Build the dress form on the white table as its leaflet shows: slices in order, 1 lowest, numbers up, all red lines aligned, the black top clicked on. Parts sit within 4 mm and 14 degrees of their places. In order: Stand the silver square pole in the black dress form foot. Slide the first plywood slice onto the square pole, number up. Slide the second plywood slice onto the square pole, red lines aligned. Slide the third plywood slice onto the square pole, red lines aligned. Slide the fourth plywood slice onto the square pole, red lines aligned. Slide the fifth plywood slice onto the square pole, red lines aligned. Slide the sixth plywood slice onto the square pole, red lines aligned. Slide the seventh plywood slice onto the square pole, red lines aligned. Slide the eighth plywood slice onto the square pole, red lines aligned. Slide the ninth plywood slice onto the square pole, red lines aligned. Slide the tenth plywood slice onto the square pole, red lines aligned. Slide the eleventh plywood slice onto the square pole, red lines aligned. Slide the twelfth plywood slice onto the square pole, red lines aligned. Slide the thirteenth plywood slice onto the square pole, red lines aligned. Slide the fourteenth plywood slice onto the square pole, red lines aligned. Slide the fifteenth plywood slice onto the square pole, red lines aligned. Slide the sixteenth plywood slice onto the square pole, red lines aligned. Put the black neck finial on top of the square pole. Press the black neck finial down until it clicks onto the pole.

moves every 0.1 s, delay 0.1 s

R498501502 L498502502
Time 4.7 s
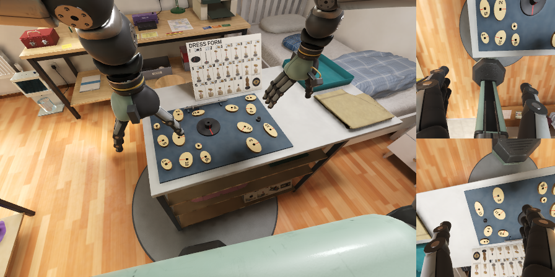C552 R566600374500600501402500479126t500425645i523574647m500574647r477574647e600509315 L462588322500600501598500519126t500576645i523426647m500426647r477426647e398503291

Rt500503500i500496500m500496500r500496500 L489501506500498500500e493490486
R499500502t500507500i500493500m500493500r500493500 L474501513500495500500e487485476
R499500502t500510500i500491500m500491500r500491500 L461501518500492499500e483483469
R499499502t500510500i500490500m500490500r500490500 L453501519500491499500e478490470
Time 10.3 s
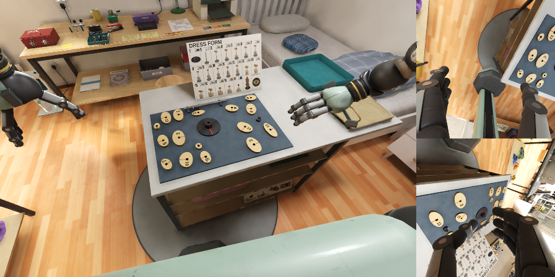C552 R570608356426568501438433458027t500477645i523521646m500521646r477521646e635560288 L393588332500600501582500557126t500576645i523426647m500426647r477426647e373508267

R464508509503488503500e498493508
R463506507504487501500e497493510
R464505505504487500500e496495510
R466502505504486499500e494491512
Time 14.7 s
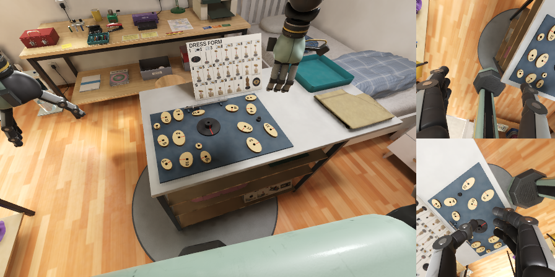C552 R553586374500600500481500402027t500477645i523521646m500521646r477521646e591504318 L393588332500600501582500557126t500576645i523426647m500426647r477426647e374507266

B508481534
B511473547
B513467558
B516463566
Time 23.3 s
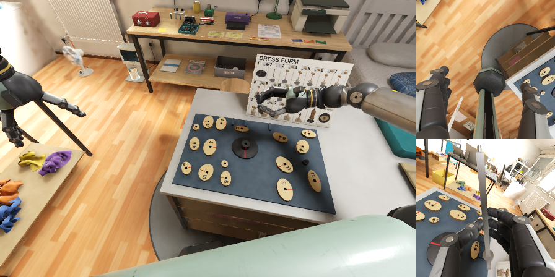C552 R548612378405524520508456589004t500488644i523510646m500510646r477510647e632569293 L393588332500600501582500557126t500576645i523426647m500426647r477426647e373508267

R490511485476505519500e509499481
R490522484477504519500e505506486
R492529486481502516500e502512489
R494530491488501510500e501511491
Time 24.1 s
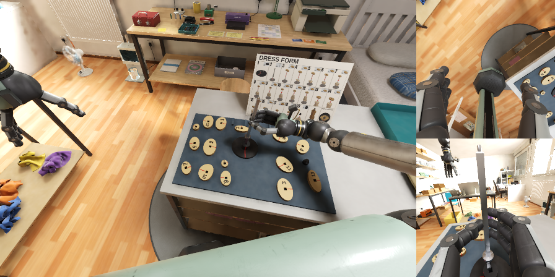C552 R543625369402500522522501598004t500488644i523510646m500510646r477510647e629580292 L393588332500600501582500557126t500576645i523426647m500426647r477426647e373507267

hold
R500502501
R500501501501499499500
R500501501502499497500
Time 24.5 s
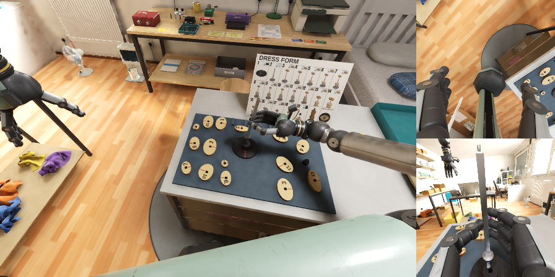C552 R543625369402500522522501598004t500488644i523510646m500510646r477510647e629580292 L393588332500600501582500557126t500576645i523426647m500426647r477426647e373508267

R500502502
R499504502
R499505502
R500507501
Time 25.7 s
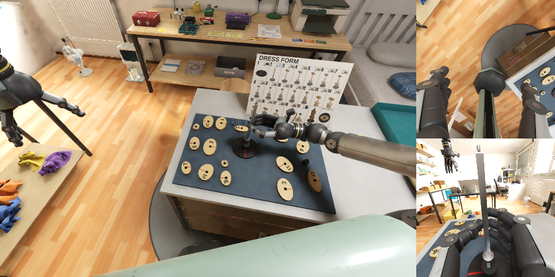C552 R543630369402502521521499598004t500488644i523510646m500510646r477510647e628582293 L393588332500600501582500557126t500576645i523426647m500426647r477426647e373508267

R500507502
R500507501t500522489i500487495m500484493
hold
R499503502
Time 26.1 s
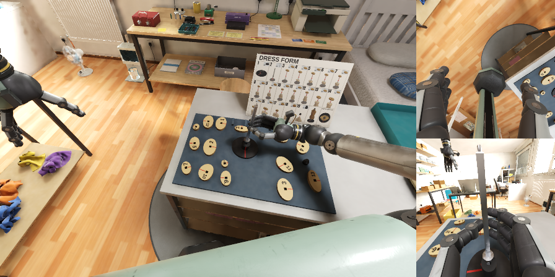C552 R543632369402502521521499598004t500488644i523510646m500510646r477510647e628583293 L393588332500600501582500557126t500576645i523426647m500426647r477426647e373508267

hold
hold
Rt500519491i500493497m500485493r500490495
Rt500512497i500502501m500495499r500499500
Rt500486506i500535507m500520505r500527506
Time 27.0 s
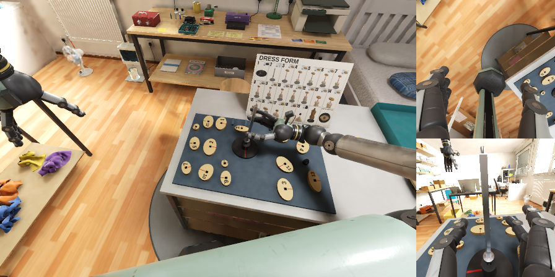C552 R543632369402502521521499598105t500441650i523591638m500563650r477589640e628583293 L393588332500600501582500557126t500576645i523426647m500426647r477426647e373508267

Rt500484495i500511491r500514489
Rt500490496i500505496
Rt500493497
Rt500497499
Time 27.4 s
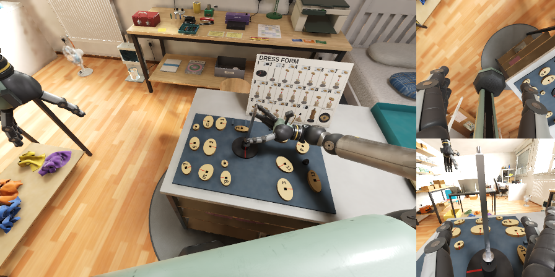C552 R543632369402502521521499598126t500426646i523603629m500574646r477602629e628583293 L393588332500600501582500557126t500576645i523426647m500426647r477426647e373508267

hold
R502502501t500501500m500498500
R518500500502500498500t500505500m500495500
R537497499507500496500t500508500m500492500
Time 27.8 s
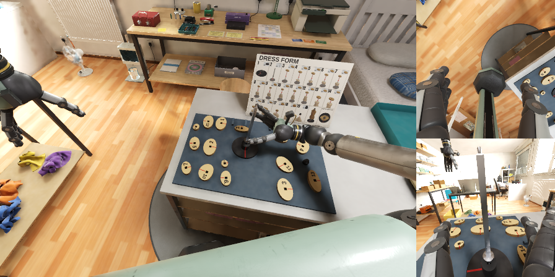C552 R544632369402503521521499598126t500426645i523603629m500572647r477603629e628583293 L393588332500600501582500557126t500576645i523426647m500426647r477426647e373508267

R547496502518499489500t500510500m500490500
R548496508529498482500t500510499m500490500
R541497516537495477500t500508499m500490500
R530500521539493474500t500507500m500490500
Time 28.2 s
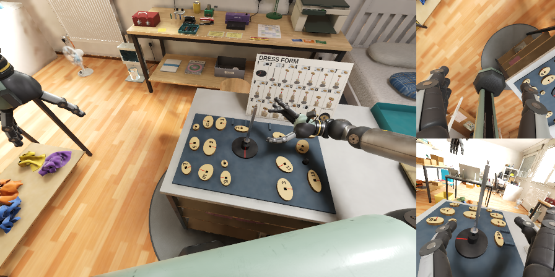C552 R565629371404518522512456589103t500438645i523603629m500559647r477603629e633571290 L393588332499600501582500557126t500576645i523426647m500426647r477426647e373508267

R517500526539490474500t500506500m500489500
R508500530539487474500t500507500m500489500
R497500532538484473500t500508500m500488500
R488500532538482472500t500508500m500495500
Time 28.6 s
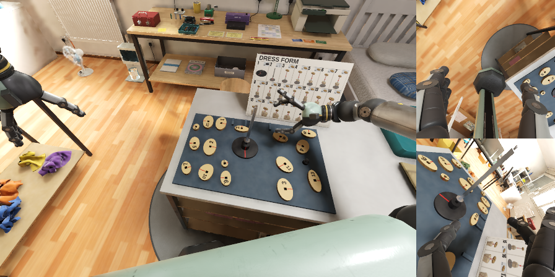C552 R570629381410538523480419555085t500444645i523603629m500547647r477603629e631567294 L393588332499600501582500557126t500576645i523426647m500426647r477426647e373508267

R481499530537479472500t500508500m500495500
R478499527535477472500t500508500m500496500
R475499525534474472500t500509500m500497500
R472499522532472472500t500502500m500492500r500499501e493479513
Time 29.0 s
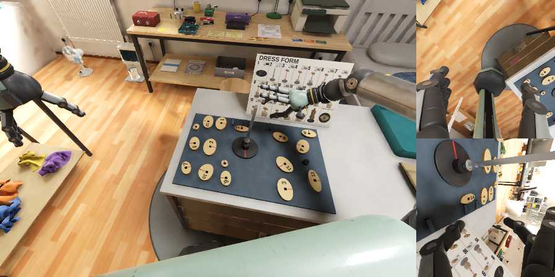C552 R561629394425562523434426487068t500454645i523603629m500540647r477603629e623562309 L393588332499600501582500557126t500576645i523426647m500426647r477426647e373507267

R470499519529470473500t500497500m500499500r500500501
R468499516527468473500t500499500
R467500513525466473500t500504500
R465500511523464473500t500504500
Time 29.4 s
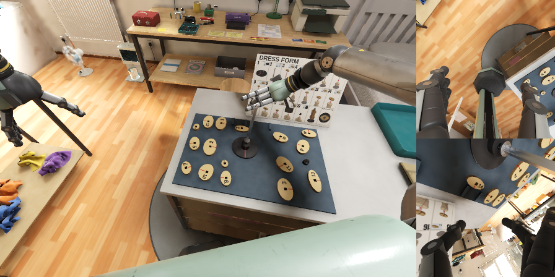C552 R548628400443580521433471431066t500454645i523603629m500538647r477602630e613554321 L393588332499600501582500557126t500576645i523426647m500426647r477426647e373507267

R465500509520462473500t500504500r500501499
R465500508517461474500t500505499i500499500m500492499r500501499e471471519
R465503508514459475500t500513498i500496503m500479496r500498502e465469519
R466506507512459475500t500501500i500501499m500502500r500502498
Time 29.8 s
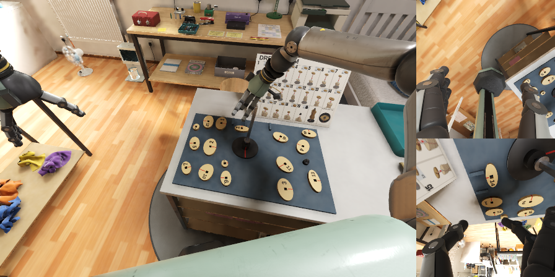C552 R533628402465592518481512402052t500461645i523601631m500530646r477600631e594545333 L393587332500600501582500557126t500576645i523426647m500426647r477426647e373507267

R467511507509458475500t500498500
R470516507507457476500
R473524507503457477500
R476532507501457477500
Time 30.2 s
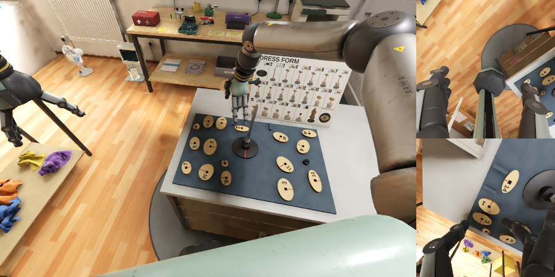C552 R522633404486598515541519411060t500460645i523603629m500538646r477601631e574541339 L393588332500600501582500557126t500576645i523426647m500426647r477426647e374507267

R481543507499463480500e453515505
R488551506498471485500e467527502
R494549505498482491500e484525501
R499536505499493496500e501513500
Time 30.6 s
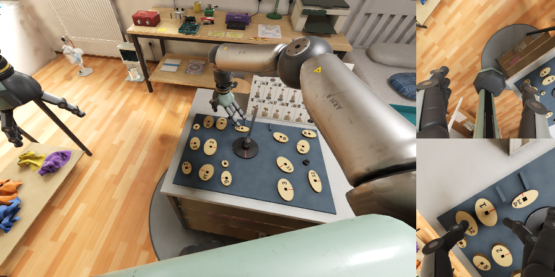C552 R515653405506599511583501444062t500459645i523603629m500539646r477601631e544555341 L393588332500600501582499557126t500576645i523426647m500426647r477426647e374508266

R501523504e513503501
hold
hold
hold
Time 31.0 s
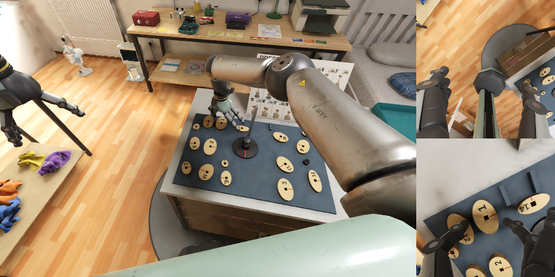C552 R515658404507599512584501446062t500459645i523603629m500539646r477601631e542559341 L393587332500600501582500557126t500576645i523426647m500426647r477426647e374507266

R501515505t500501500m500499500r500502498
R501525506t500505500m500495500
R501525505
R500517505500500500500t500505500m500495500
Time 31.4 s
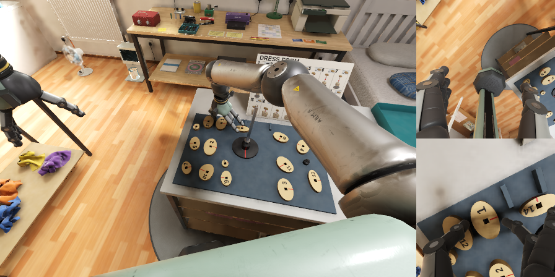C552 R515662405506599512584501446055t500463644i523603629m500536647r477600632e540563341 L393588332500600501582499557126t500576645i523426647m500426647r477426647e374507267

R502516503t500505501m500495500
Rt500504501m500495500
Rt500499501m500499500
R500502505t500503499i500498501m500495499r500502498
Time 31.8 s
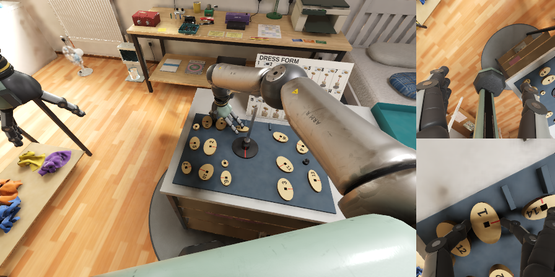C552 R515665405506599512584501446051t500465645i523603629m500534646r477600632e540564340 L393588332500600501582500557126t500576645i523426647m500426647r477426647e374507267

R502486503499502500500t500507498i500494505m500489498r500499501
R504465501499506500500i500494505r500495504
R506450498499515501500t500507499i500494505r500493505
R507444494498524502500i500494505r500493505
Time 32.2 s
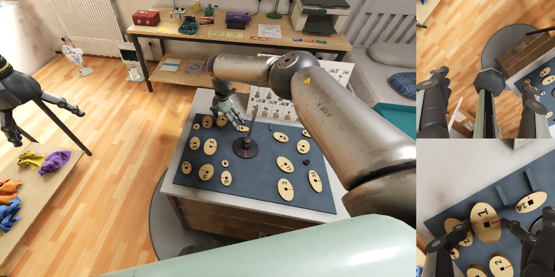C552 R516654403507599511580501440049t500466644i523598633m500533646r477596635e544558341 L393588332500600501582500557126t500576645i523426647m500426647r477426647e374507266

R508444492498530501500i500493505r500493505
R508443492498535501500i500493504r500493504e528447495
R509444491497536501500i500493504r500494504e522440491
R511445489497536500500i500493504r500495503e519439487
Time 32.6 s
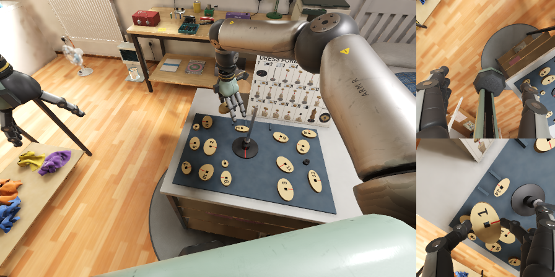C552 R520626398508600505540502408049t500466645i523588639m500533646r477587641e552536341 L393588332500600501582500557126t500576645i523426647m500426647r477426647e374507266

R513446486498537499500i500493504r500495502e521440483
R516450482498536499500i500493504r500497501e526444480
R521456475498535498500i500493503r500497501e533446476
R526463469498535498500r500496502e542450473
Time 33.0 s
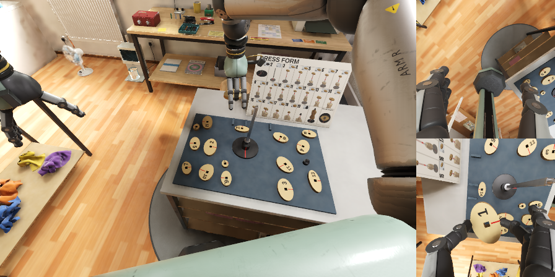C552 R527603388511599498487500401049t500466645i523580644m500533646r477582643e558517334 L393588332500600501582499557126t500576645i523426647m500426647r477426647e374508267

R530478463499528498500e552459471
R531492460499520498500e558469471
R525502467498510499500e551481476
R516506479e540489481
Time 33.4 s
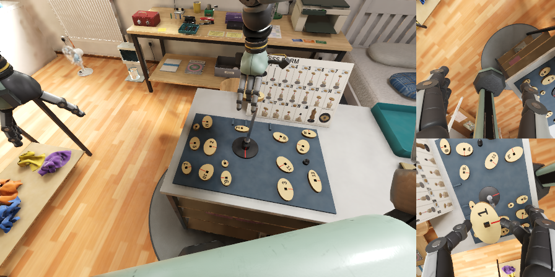C552 R538597373512599495458500409049t500466645i523577645m500533646r477579645e570507328 L393588332500600501582499557126t500576645i523426647m500426647r477426647e373508267

R507506492499501500500
R501503500
R499502502499500500500
hold
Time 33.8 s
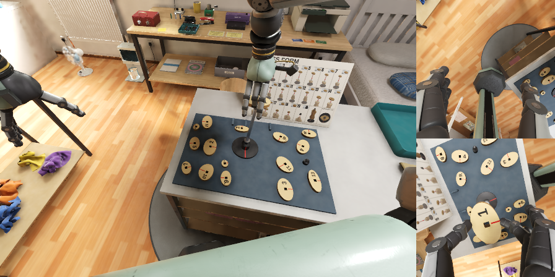C552 R540598369512599494457499410049t500466645i523577645m500533646r477578645e577507326 L393588332500600501582500557126t500576645i523426647m500426647r477426647e374507267

R501502502499499500500
R502503503499496501500
R502505503499493502500
R501506502500495501500
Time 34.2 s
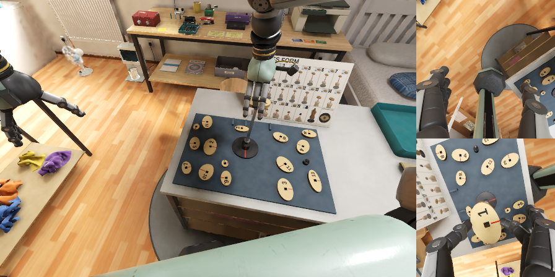C552 R541599369511599494462498407049t500466645i523577645m500533646r477578645e578507326 L393588332500600501582500557126t500576645i523426647m500426647r477426647e373507267

R500506502500498501500
R500506503
R500506503
R500506502
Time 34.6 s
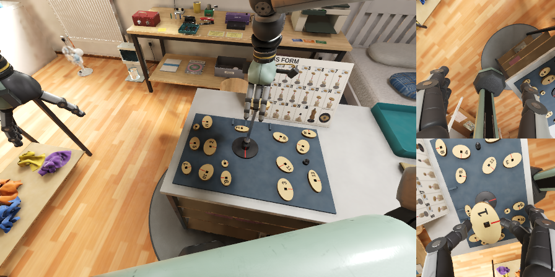C552 R541601369510599494464498407049t500466645i523577645m500533646r477578645e579508326 L393588332500600501582500557126t500576645i523426647m500426647r477426647e373507267

R500506502
R500506502
R500506502
hold
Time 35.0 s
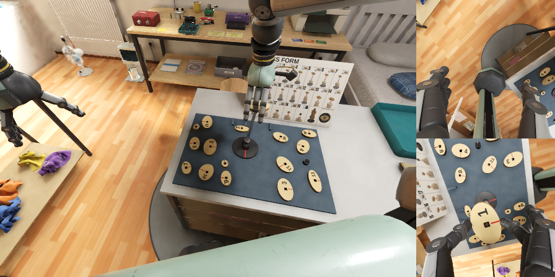C552 R541603369510599494464498407049t500466645i523577645m500533646r477578645e579509327 L393588332500600501582500557126t500576645i523426647m500426647r477426647e373507267

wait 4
R500501503
hold
hold
hold
R501512502501500503500
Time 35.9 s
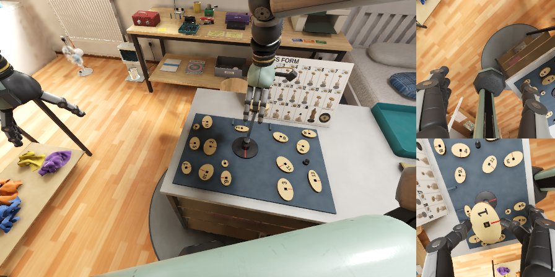C552 R541603369510599494464498407049t500466645i523577645m500533646r477578645e579509327 L393588332500600501582500557126t500576645i523426647m500426647r477426647e373507267

R502521501503500507500t500505499i500502499m500491499r500501499
R503522501504500512500i500504499m500492499r500502499
R503518501505500516500i500504498r500504498e562522479
R503517501506500517500i500504498r500504498e567531475
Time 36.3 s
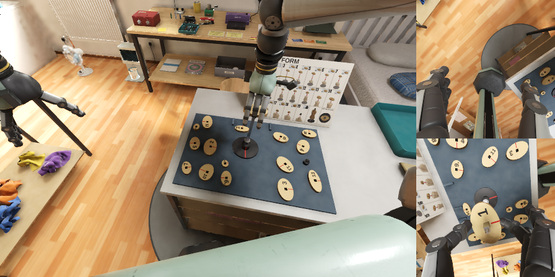C552 R541610369497600499464498407049t500466645i523580644m500533646r477580644e594517324 L393588332500600501582499557126t500576645i523426647m500426647r477426647e374507267

R503517501507500517500m500493499r500504498e563533471
R503517501506500517500i500503499e556532468
R502517501506500518500t500504499i500503499r500502499e552533464
R502518501506500518500r500502499e550537461
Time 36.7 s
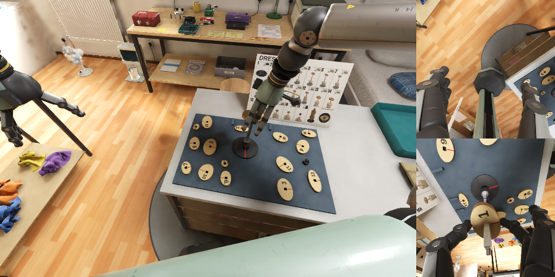C552 R542617369472596509465498406049t500466645i523584642m500533646r477584642e614532316 L393588332500600501582500557126t500576645i523426647m500426647r477426647e373508267

R502518501506500517500
R503522501506501515500
R502527501505500513500
R501535502503500508500
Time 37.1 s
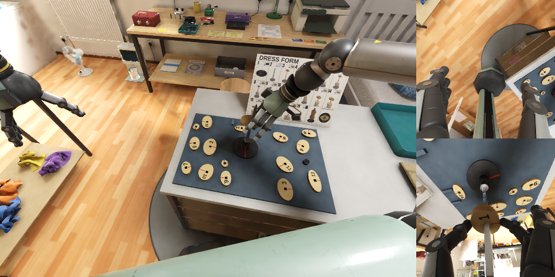C552 R542625369451585517464498407049t500466644i523585642m500533646r477585642e624544307 L393588332500600501582500557126t500576645i523426647m500426647r477426647e373508267

R500544502
R500547502
R500544501
R500534501i500501499r500501499
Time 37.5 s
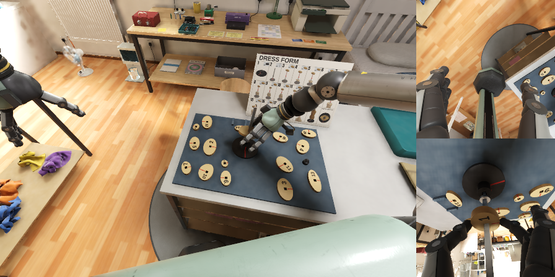C552 R543642369447583519465498407049t500466644i523585642m500533646r477585642e623551310 L393588332500600501582500557126t500576645i523426647m500426647r477426647e373507267

R501524501
R500514501
hold
hold
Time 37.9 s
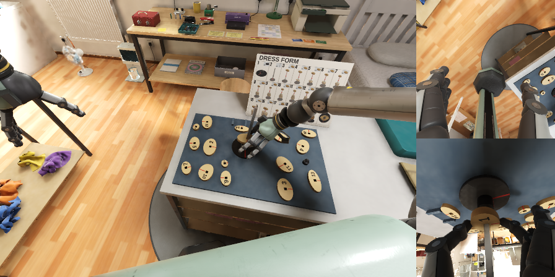C552 R542650369447582519464498407049t500466644i523586641m500533646r477586641e622553311 L393588332500600501582500557126t500576645i523426647m500426647r477426647e373507267

hold
hold
R501503501t500502500m500497500
Rt500499500m500500501
R501503501m500501500
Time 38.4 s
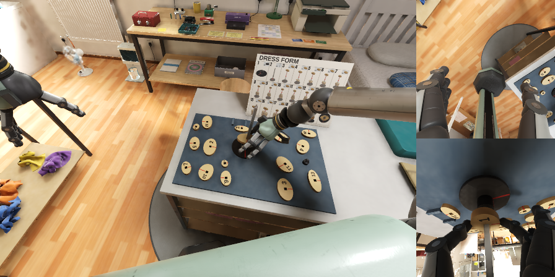C552 R543650369447583519464499407050t500466644i523586641m500533647r477586641e622553311 L393588332500600501582500557126t500576645i523426647m500426647r477426647e373508267

Rt500499500
Rt500499500m500501499
R503501501t500499500m500502500
R516499494t500495500i500501499m500505500r500501499
R531497485500498499500t500493500i500508495m500506500r500509495
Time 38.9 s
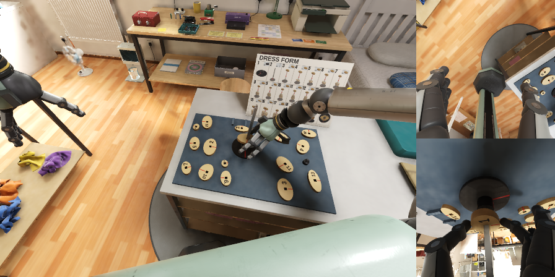C552 R544650368447583519464498407053t500464644i523586641m500535646r477586641e624553308 L393588332500600501582500557126t500576645i523426647m500426647r477426647e373507267

R540496473502493497500i500511493r500512492e534505444
R541497465504489494500i500510493r500511492
R536499459505484491500i500508493r500508494
R525501455506479490500i500506495r500505496
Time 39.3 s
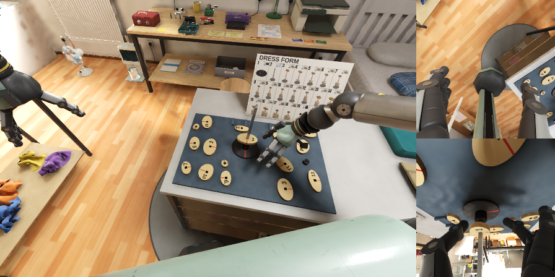C552 R559648357449585517472503404064t500458644i523596634m500540646r477597634e632554295 L393587332500600501582500557126t500576645i523426647m500426647r477426647e373507267

R505502456506478489500
R487503459506477489500r500501499
R467503467505476489500r500501499
R453503476505475489500i500501500
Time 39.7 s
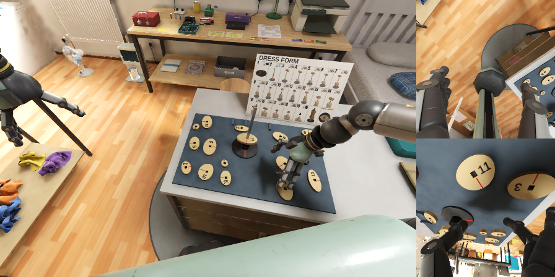C552 R563648338459590512506515401065t500458644i523602629m500540646r477602630e637555284 L393587333500600501582500557126t500576645i523426647m500426647r477426647e373507268

R446502485504474489500e478491548
R445502493503474490500e464486559
R443503502503473490500
R445503510502474491500
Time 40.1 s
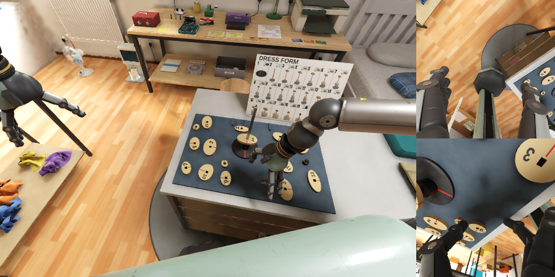C552 R539649330472596503549517415065t500458644i523601630m500540646r477602629e618551316 L393588333499600501582500557126t500576645i523426647m500426647r477426647e373508267

R446503520501473492500i500502498
R449503527500473492500
R452503533499473492500
R457503538499474493500e436486524
